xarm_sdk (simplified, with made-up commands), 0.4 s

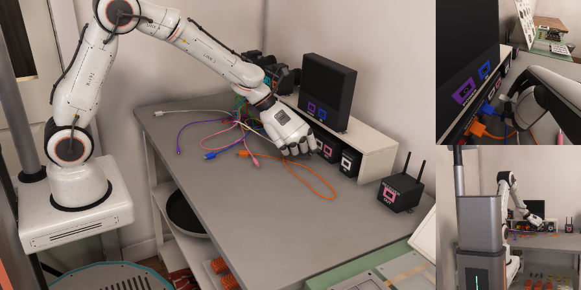R 726 -140 891, 49 10 -87, 7 -99 -8, 2, tips 24 49 154, 26 82 157, 9 64 89, -14 61 80, -31 59 72. Base. Camera 55 -946 1504, 36 78 -51, 91 -42 -1
arm.set_servo_cartesian([726.4, -140.1, 891.0, -174.8, -29.4, 1.6])
arm.set_gripper_position(14)
arm.move_thumb(23.7, 49.1, 153.9)
arm.move_index(25.6, 81.8, 156.6)
arm.move_middle(8.8, 63.6, 89.5)
arm.move_ring(-14.1, 60.6, 79.9)
arm.move_little(-31.2, 59.5, 72.5)
base.move(0.0, 0.0, 0.0)

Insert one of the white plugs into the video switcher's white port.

arm.set_servo_cartesian([729.2, -140.1, 890.1, -175.5, -29.8, 1.9])
arm.set_gripper_position(0)
arm.move_thumb(26.4, 68.1, 145.4)
arm.move_index(29.1, 62.8, 146.1)
arm.move_middle(8.8, 65.1, 85.4)
arm.move_ring(-14.7, 62.2, 77.4)
arm.move_little(-31.2, 60.5, 70.0)
